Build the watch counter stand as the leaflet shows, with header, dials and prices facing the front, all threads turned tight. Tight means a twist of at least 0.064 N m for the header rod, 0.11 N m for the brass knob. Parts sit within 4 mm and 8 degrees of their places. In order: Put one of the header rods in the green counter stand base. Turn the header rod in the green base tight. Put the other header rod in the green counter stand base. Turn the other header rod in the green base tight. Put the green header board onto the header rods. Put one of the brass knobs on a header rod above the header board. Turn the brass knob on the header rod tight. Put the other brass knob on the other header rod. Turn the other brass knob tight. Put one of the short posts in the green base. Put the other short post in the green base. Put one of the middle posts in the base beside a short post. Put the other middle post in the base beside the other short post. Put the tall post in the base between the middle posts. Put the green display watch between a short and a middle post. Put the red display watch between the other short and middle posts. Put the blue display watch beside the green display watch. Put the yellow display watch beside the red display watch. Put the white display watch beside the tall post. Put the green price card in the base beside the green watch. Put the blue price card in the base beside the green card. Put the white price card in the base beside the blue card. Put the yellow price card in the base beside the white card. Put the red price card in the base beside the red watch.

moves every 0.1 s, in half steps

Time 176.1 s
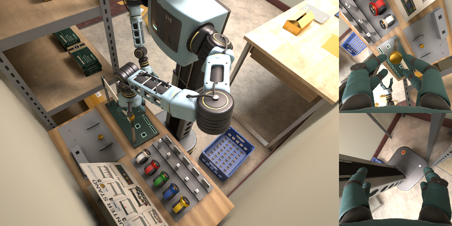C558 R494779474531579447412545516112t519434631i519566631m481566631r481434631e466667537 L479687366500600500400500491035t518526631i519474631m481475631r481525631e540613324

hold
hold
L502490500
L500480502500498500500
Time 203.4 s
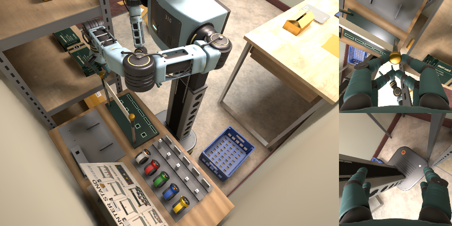C558 R494779474531579447412545516112t519434631i519566631m481566631r481434631e466668537 L443687418500600500412500547020t519517630i519481631m481494627r481506627e490619359

Lt499489496m500505497r500494497
hold
Lt499490497i501517494m500505498r500495498
hold
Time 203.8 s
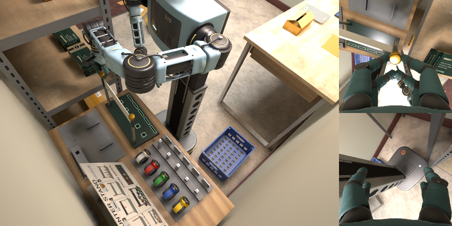C558 R494779474531579447412545516112t519434631i519566631m481566631r481434631e466668537 L444687417500600500418500558020t519517630i519481631m481494627r481506627e490619358

L503500503500494500500t500492498i500513496m500504499r500496499
L501500504500470500500t500497499i500504499m500501499r500499499
L497500505500440500500t500501500i500499500m500499500r500501500
L490500506502404500500t500503500i500497500m500497500r500503500e493498513
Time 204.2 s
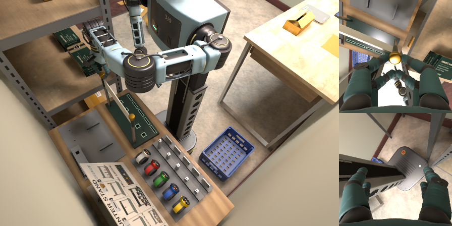C558 R494779474531579447412545516112t519434631i519566631m481566631r481434631e466668537 L443687418500600499412500547022t519518631i519480631m481493627r481507627e490620358

L484500506502376500500t500505500i500496500m500495500r500505500e492492516
L481500501500358500500r500504500
L481498495500352500500t500501500i500499500m500492501r500508501
L480498489500350500500t500501500m500491502r500509502
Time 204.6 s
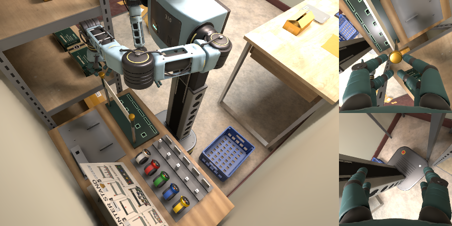C558 R494779475531579447412545516112t519434631i519566631m481566631r481434631e466668537 L440687418500600500403500478030t519523631i519477631m481488628r481513628e489619361

L483498485500348500500m500491503r500509503e499492504
L485498484500348500500m500493503r500507503
L490498481500348502500m500495502
L493500478500348502500r500503501
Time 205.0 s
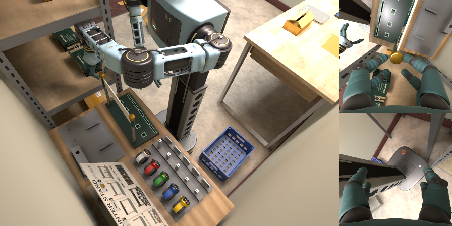C558 R494779474531579447412545516112t519434631i519566631m481566631r481434631e467667537 L437687416500600500451500413030t519523631i519477631m481479631r481522631e489618361

L498500475500348500500m500498500e507488489
L504500474500348500500
L508498475500348500500
L514498479500348500500
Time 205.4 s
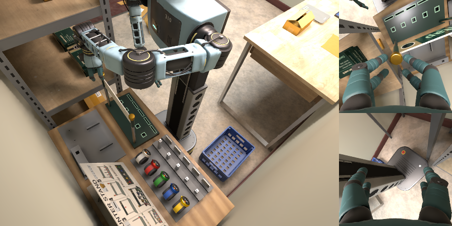C558 R494779474531579447412545516112t519434631i519566631m481566631r481434631e467667537 L437687412500600500532500405030t519523631i519477631m481477631r481523631e490616359

L517498482500348500500e510484486
L520498485500348500500e509480488
L524498487500348500500e509482488
L527498492500348500500e509482490
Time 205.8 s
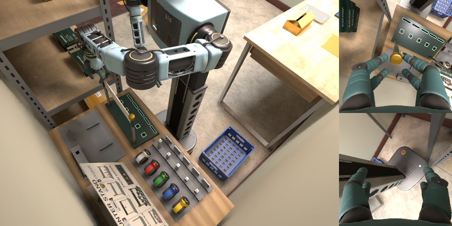C558 R494779474531579447412545516112t519434631i519566631m481566631r481434631e467667537 L439687410500600500592500460030t519523631i519477631m481477631r481523631e492614357

L528500497500348500500e508482492
L526500503500348500500e507478496
L525498506500348500500
L524498512500348500500
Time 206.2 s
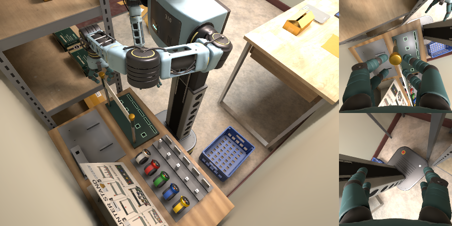C558 R494779474531579447412545516112t519434631i519566631m481566631r481434631e466667537 L443687410500600500591500542030t519523631i519477631m481477631r481523631e493611355

L521498516500352500500t500496500i500505500m500505500r500495500e500480508
L516500517500366500500e497482512
L513500514500394500500t500496500i500505500r500495500e497484512
L507498506500456500500t500496500i500500499m500504500r500496500
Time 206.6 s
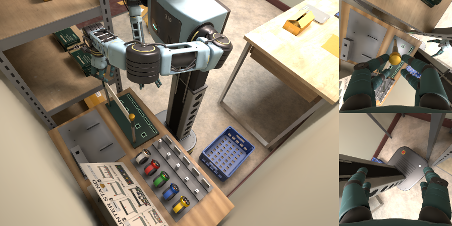C558 R494779474531579447412545516112t519434631i519566631m481566631r481434631e467667537 L445687412500600500538500593024t519519631i519480632m481481631r481519631e493608357

L503498497500520500500t500499499i500505498m500504499r500496498
L497498489500582500500t500494498i500514496m500510497r500489496
L492500483502622500500t500490496i500521492m500516493r500483493e503518488
L487500484500644500500t500490496i500521492m500515493r500485493e500518494
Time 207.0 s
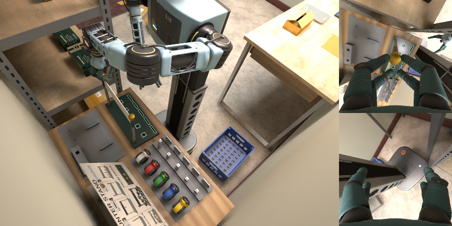C558 R494779474531579447412545516112t519434631i519566631m481566631r481434631e466667537 L445687411500600500561500580020t519518630i519481631m481490628r481508628e493609356

L483500487500654500500t500488496i500521492m500511495r500489495e499518496
L480500491500656500500r500493497e496524499
L479500495500658500500e493524504
L479500501500658500500m500507497e492520508
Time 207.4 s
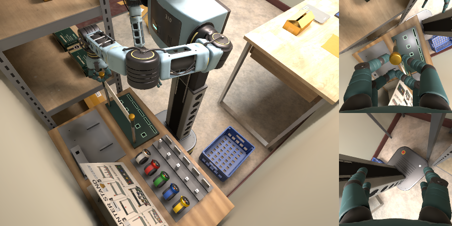C558 R494779474531579447412545516112t519434631i519566631m481566631r481434631e467667537 L441687409500600500600500507019t519518630i519482631m481494627r481506627e493612356

L480500507500658500500e488518515
L481500512500658500500e487518517
L483500516502658500500e487520517
L487500519502658500500e490516516
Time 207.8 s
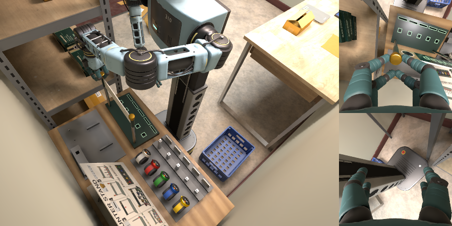C558 R494779474531579447412545516112t519434631i519566631m481566631r481434631e467667537 L438687410501600500570499428019t519518630i519483631m481494627r481506627e491615358

L492500523502658500500e489512518
L496500524500656502500
L502500525500656502500i500519493
L508500527500656502500
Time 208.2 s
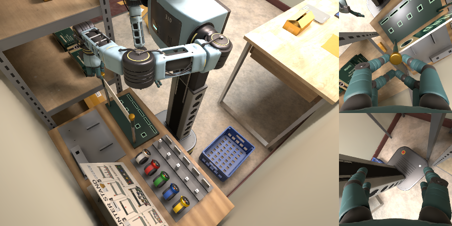C558 R494779474531579447412545516112t519434631i519566631m481566631r481434631e466667537 L437687414500600500491500400020t519518630i519483631m481494627r481506627e489617360

L512500526500658500500e496510507
L517500523502658500500e497504505
L520500519502658500500e500502500
L523500514502658500500e504500493
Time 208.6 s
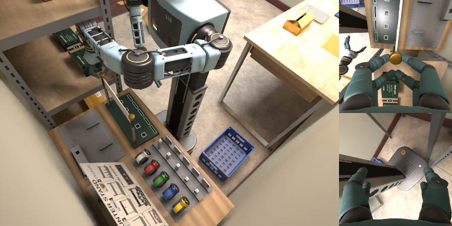C558 R494779474531579447412545516112t519434631i519566631m481566631r481434631e467667537 L439687417500600500418500443020t519518630i519482631m481494627r481506627e489619361

L526500511500658500500t500488496i500518493m500506497r500494497
L528500505500658500500
L527500501500654500500t499489496i500518493m500506498r500494498
L524500496502638500500e508502484
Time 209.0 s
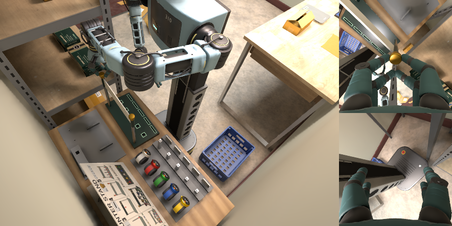C558 R494779474531579447412545516112t519434631i519566631m481566631r481434631e467667537 L442687418500600500403500525020t519518630i519482631m481493627r481506627e490619359

L520500495502614500500m500505498r500495498
L515500498500576500500t500490497i500517493
L510500501500542500500
Lm500504498r500496498
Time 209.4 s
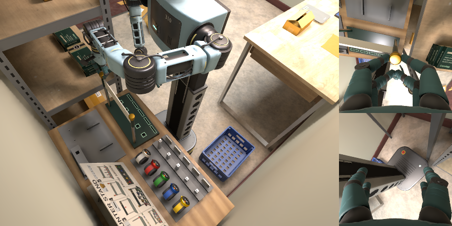C558 R494779474531579447412545516112t519434631i519566631m481566631r481434631e467667537 L444687417500600500428500569020t519517630i519481631m481493627r481506627e491619358

Lt500491497i500517494
Li501517494m500503498r500497498
Lt499492498i501516495m500503499r500497499
L503500505500484500500t500496499i500508498m500501500r500499500
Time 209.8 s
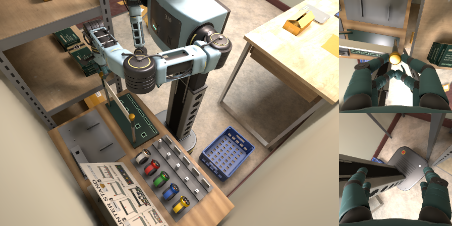C558 R494779474531579447412545516112t519434631i519566631m481566631r481434631e467667537 L444687417500600500429500571020t519517630i519481631m481493627r481506627e491619357

L500500506500456500500t500499500i500500499m500501500r500499500
L494500509500418500500t500502500i500498500m500498500r500502500
L487500509500382500500t500504500i500496500m500496500r500504500e492496516
L482500506500358500500t500506500i500496500m500490501r500511501
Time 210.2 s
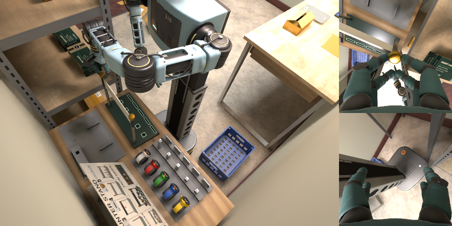C558 R494779475531579447412545516112t519434631i519566631m481566631r481434631e467667537 L443687418500600500413501550024t519519631i519479632m481492628r481507628e490620359

L479500501500346502500t500505500m500489502r500512502
L479500495500342502500t500502500i500499499m500490502r500511502
L480498491500342502500m500493502r500508502e496498509
L483498487500340500500i500501500e499490506
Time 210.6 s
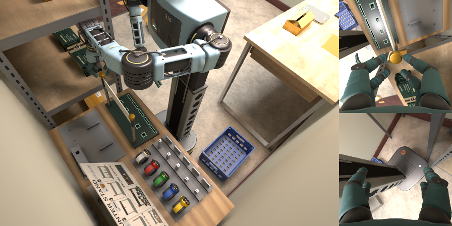C558 R494779475531579447412545516112t519434631i519566631m481566631r481434631e467667537 L440687418500600500405500469032t519524631i519476631m481481630r481519630e489619361

L485498484500340500500m500497501r500503501e499490504
L489498479500340500500e503490497
L494498476500340502500e504492493
L499500473500340502500e507490487
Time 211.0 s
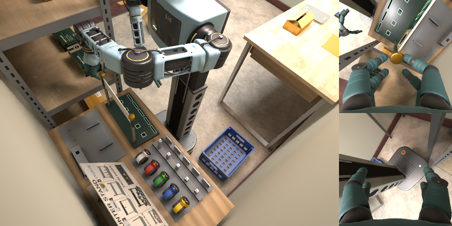C558 R494779475531579447412545516112t519434631i519566631m481566631r481434631e466667537 L437687415500600500474500404031t519523631i519476631m481477631r481523631e489618361

L504500474500340502500e507488487
L510500476500340500500e510488484
L516498477500342500500e510484484
L521498481500342500500
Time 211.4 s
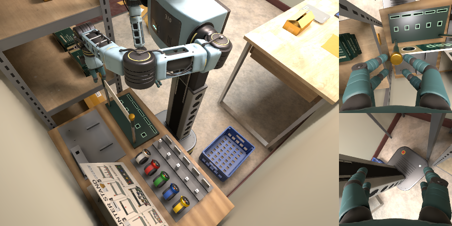C558 R494779474531579447412545516112t519434631i519566631m481566631r481434631e466668537 L437687412500600500548500412031t519523631i519476631m481477631r481523631e491616358

L524498486500340500500
L527498490500340500500e512482485
L528498495500340500500e509482490
L527498501500340500500e508478494
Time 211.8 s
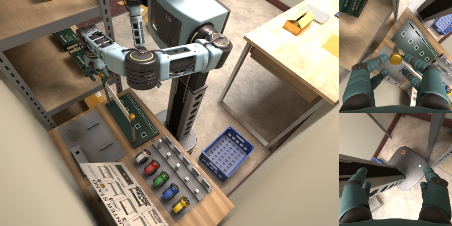C558 R494779474531579447412545516112t519434631i519566631m481566631r481434631e467667537 L441687409500600500600500492031t519523631i519476631m481477631r481523631e492613356

L527500507500340500500e504480499
L526500511500340500500e503478503
L523500516500340500500e500480506
L518498517500350500500t500496500i500506499m500505500r500496500e497482512
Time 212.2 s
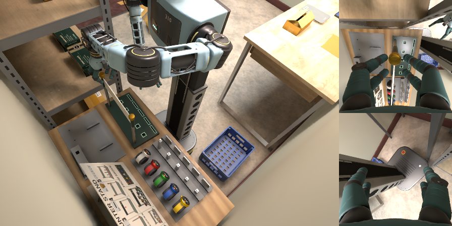C558 R494779474531579447412545516112t519434631i519566631m481566631r481434631e466668537 L444687410500600500577500564031t519523631i519476631m481477631r481523631e493610356

L512498518500370500500e497484512
Lt500496500i500505500m500505500r500496500
L506498501500484500500t500496500i500499500m500504500r500496500
L502500492500552500500t500500501i500502500m500501500r500499500
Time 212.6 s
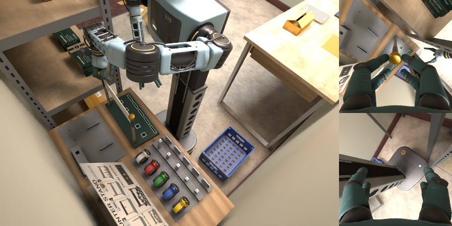C558 R494779474531579447412545516112t519434631i519566631m481566631r481434631e467667537 L446687413500600500523500597023t519519631i519479631m481482631r481519631e493608357

L498500485500604500500t500497499i500509497m500507498r500493498e502514490
L490500481500634500500t500492497i500517494m500514494r500486495e503518488
L486500482500650500500t500489496i500521492m500517493r500483493e502518490
L483500487500654500500e499520496
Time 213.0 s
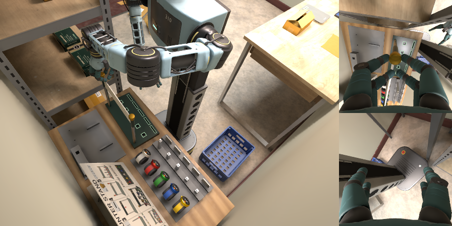C558 R494779474531579447412545516112t519434631i519566631m481566631r481434631e467667537 L445687410500600500569500572021t519518630i519481631m481491628r481510628e493610356

L480498491500656500500t499487495i500521492m500509496r500491496e496520501
L478498497500656500500i500520493m500508497r500492497e492520506
L479500503502656500500t500488496m500507497r500493497e492520508
L480500507502656500500i500519493e491520510
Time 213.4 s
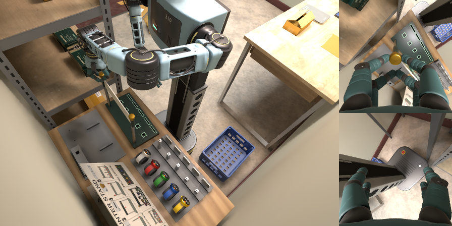C558 R494779474531579447412545516112t519434631i519566631m481566631r481434631e467667537 L441687409501600500600499495020t518518630i519482631m481495627r481507627e492613356

L481500512502656500500t500489496i500518493m500506497r500494497e487516517
L483500516500656500500i500516494m500505498r500495498
L488500522500658502500t500490496m500504498r500496498
L492500523500658502500t500490497i500515495m500504499
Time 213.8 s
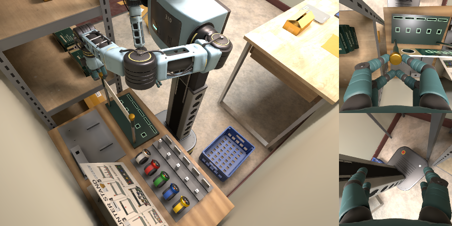C558 R494779474531579447412545516112t519434631i519566631m481566631r481434631e466667537 L438687411501600500562500421020t519518631i519482631m481494627r481507627e490616359

L496500526500656502500e489512518
L502500525500656500500i500515494m500505498r500495498e492510515
L508500525500656500500e493508513
L511500523500646500500e496504509
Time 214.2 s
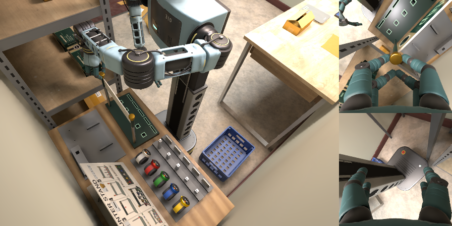C558 R494779474531579447412545516112t519434631i519566631m481566631r481434631e467667537 L437687415500600500470500405020t519519631i519482631m481494628r481507627e489618361

L514500520502628500500i500514495m500503498r500496498
L511500513502596500500
L508500508t500490497i500513496m500503499r500497499
L505500505500526500500i500513495
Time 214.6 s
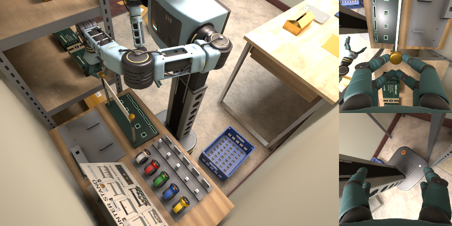C558 R494779474531579447412545516112t519434631i519566631m481566631r481434631e466668537 L438687417500600500422500438020t519518631i519482631m481494627r481507627e489619361

hold
Lt499491497m500503499
hold
L504500501500502500500t499489496i500516494m500505497r500494497
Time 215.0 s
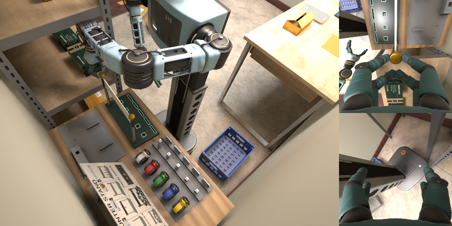C558 R494779474531579447412545516112t519434631i519566631m481566631r481434631e466668537 L438687417500600500419500441020t519518631i519482631m481494628r481507628e489619362

L506500501500512500500t499481492i500527487m500515491r500484491
L507500504500526500500t499475488i500535480m500523484r500476484
L509498504502542500500i500536479m500523484
L511498505502554500500t499475488r500477485
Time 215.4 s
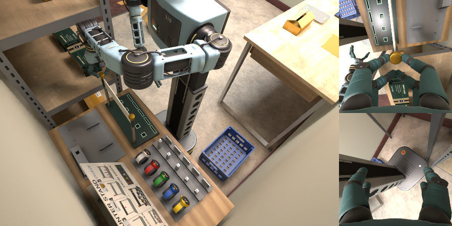C558 R494779474531579447412545516112t519434631i519566631m481566631r481434631e466668537 L439687418501600500411500454019t519517630i519483631m481496627r481506627e489619361

L511498505502556500500m500523485
L511500505500550502500
L509500504500534502500
hold
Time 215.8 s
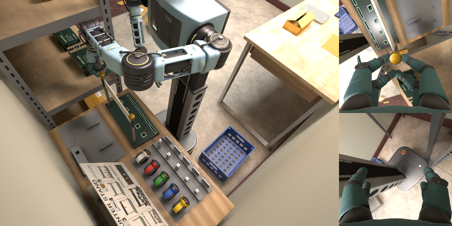C558 R494779474531579447412545516112t519434631i519566631m481566631r481434631e466668537 L440687418500600500403500476018t519517630i519482631m481496627r481506627e489620361

hold
L504498501500502500500
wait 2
L508500502500520500500e500494500
L510500502500540500500e500496500
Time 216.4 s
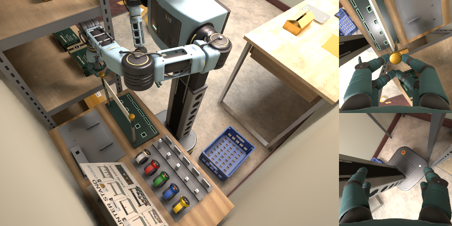C558 R494779474531579447412545516112t519434631i519566631m481566631r481434631e466667537 L440687418500600500402500480018t519517630i519482631m481496627r481506627e489620360

L512498503500556500500e503492497
L514498501500558500500
L510498501500544500500
Lt499481492i500529485m500518489r500482489
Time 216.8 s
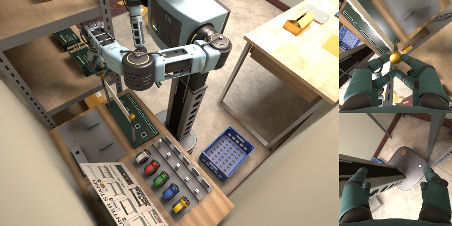C558 R494779474531579447412545516112t519434631i519566631m481566631r481434631e466668537 L442687418500600500400500509018t520517630i519482631m481496627r481506627e489619360

L506498501t499493498i500511497m500506497r500494497
Lt500501500i500499500m500499500r500501500
Lt500503500i500497500m500497500r500503500
Lt500505500i500495499m500495500r500504500
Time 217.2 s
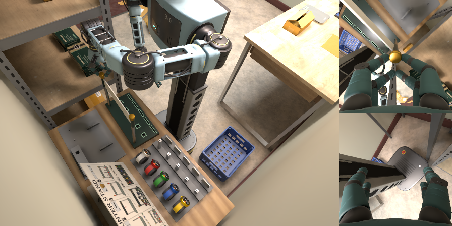C558 R494779475531579447412545516112t519434631i519566631m481566631r481434631e466668537 L442687419500600500401500513023t520519630i519480631m481493627r481508627e489619360

Lt499509500i500493499m500486502r500513502
Lt499506500i500495500m500485503r500514503
Lt499502500m500487503r500512503
Lm500492502r500508502
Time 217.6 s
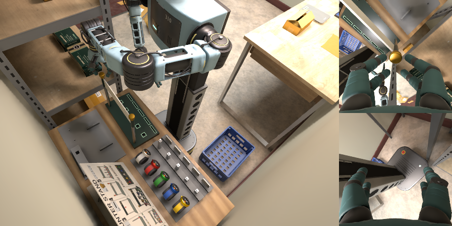C558 R494779474531579447412545516112t519434631i519566631m481566631r481434631e466668537 L442687419500600500401500514036t519526630i519475631m481481629r481519630e489619360

Lt500499501
Lm500497501
hold
L502498499r500501500
L502490499
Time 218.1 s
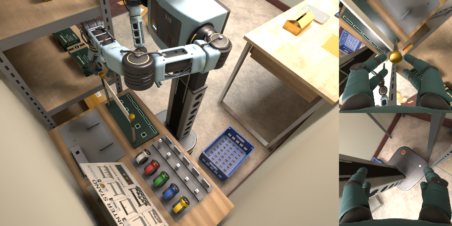C558 R494779474531579447412545516112t519434631i519566631m481566631r481434631e466668537 L442687418500600500401500514035t519525631i519474631m481475631r481525631e489619360

L505478497
L509464488500492502500
L516452471499480504500t500496500i500504500m500504500r500496500
L528454439496458507500t500493498i500509498m500509498r500491498
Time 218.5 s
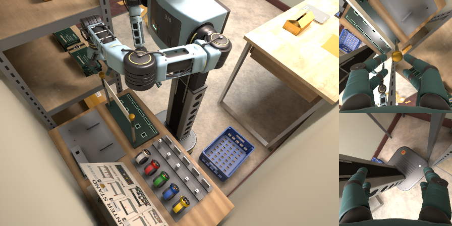C558 R494779475531579447412545516112t519434631i519566631m481566631r481434631e466668537 L443682416499600499400499508031t519523631i519476631m481476631r481524631e491617358

L542464406495436511500t500497500i500504500m500503500r500497500
L555478372494414515500t500493498i500510497m500510497r500491497e580468403
L564490351495398519500t500501501i500499501m500498501r500502501e601472396
L570496338497388522500e622478393
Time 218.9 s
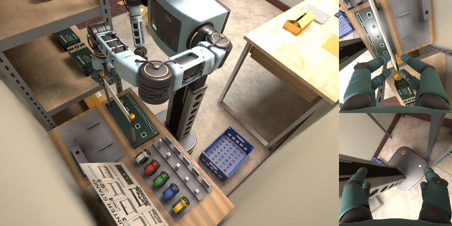C558 R494779474531579447412545516112t519434631i519566631m481566631r481434631e466667537 L450678396491599495408490462021t519519631i519482630m481482630r481519630e502612344

L573500335500384525500e637488400
L575500333504384526500e650496412
L575502333505384528500m500499500
L575502333507386531500i500499500
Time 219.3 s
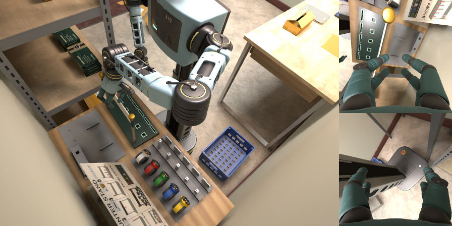C558 R494779474531579447412545516112t519434631i519566631m481566631r481434631e467667537 L461678369482598488450480415026t519521631i519479631m481479631r481521631e525611328

L573502333510386534500
L573502333512386534500
L573502333516388535500
L572502337517392537500
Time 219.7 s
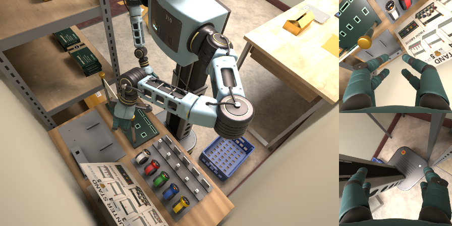C558 R494779474531579447412545516112t519434631i519566631m481566631r481434631e467667537 L471678343472594482512485402026t519521631i519479631m481478631r481522631e553616322

L568502346517398537500
L559502375515416531500
L544502408511438523500
L526502447507464514500
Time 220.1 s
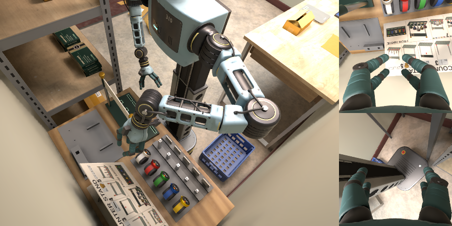C558 R494779474530579447412545516112t519434631i519566631m481566631r481434631e466667537 L480678323466591476555499416027t519521631i519478631m481478631r481522631e573621326

hold
hold
hold
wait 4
L500498502
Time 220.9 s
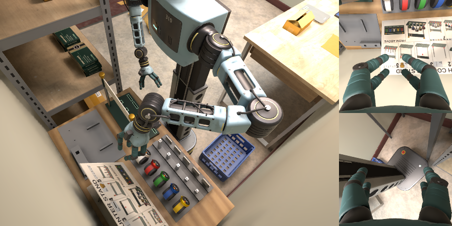C558 R494779474530579447412545516112t519434631i519566631m481566631r481434631e466667537 L481679321466591475559500419027t519521631i519478631m481478631r481522631e575622327

hold
hold
L501498502
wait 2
B497500500
B489499502
B477497503
